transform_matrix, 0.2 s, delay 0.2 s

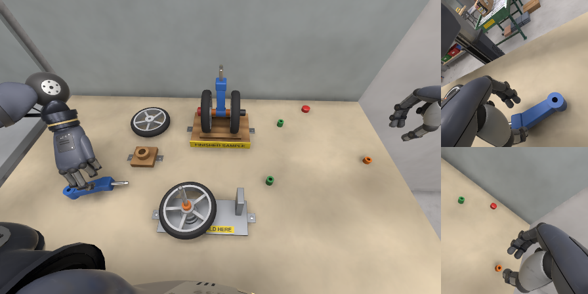R 500 -321 203, 0 0 -100, 99 16 0, 24, tips 15 27 124, 24 66 125, 6 67 125, -10 41 66, -22 39 60. L 294 413 70, 1 -1 -100, 85 53 1, 40, tips 15 -19 124, 24 -74 125, 7 -74 125, -10 -40 66, -22 -38 59. Base. Camera 122 16 527, 59 13 -80, 21 -98 0
right matrix: -0.156 0.988 0.001 0.500 0.988 0.156 -0.003 -0.321 -0.003 0.001 -1.000 0.203; gripper: 0.024; thumb: 0.015 0.027 0.124; index: 0.024 0.066 0.125; middle: 0.006 0.067 0.125; ring: -0.010 0.041 0.066; little: -0.022 0.039 0.060
left matrix: -0.525 0.851 0.010 0.294 0.851 0.525 -0.005 0.413 -0.009 0.006 -1.000 0.070; gripper: 0.040; thumb: 0.015 -0.019 0.124; index: 0.024 -0.074 0.125; middle: 0.007 -0.074 0.125; ring: -0.010 -0.040 0.066; little: -0.022 -0.038 0.059
base: 0.000 0.000 0.000

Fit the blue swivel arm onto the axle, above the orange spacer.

right little: -0.021 0.039 0.060
left matrix: -0.488 0.873 0.001 0.288 0.873 0.487 -0.007 0.415 -0.007 -0.003 -1.000 0.067; gripper: 0.041; thumb: 0.015 -0.018 0.124; middle: 0.007 -0.075 0.125; ring: -0.010 -0.041 0.065; little: -0.021 -0.038 0.059
